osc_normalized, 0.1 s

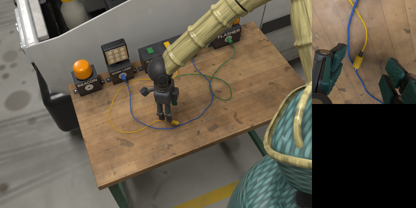R 609 -29 84, -4 -3 -100, 60 -80 0, 64. Base. Camera 13 358 1148, 50 -28 -82, -60 -80 -9

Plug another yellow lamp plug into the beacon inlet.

[-0.002, 0.005, -0.010, 0.000, 0.000, 0.000, -0.15, 0.000, 0.000, 0.000]
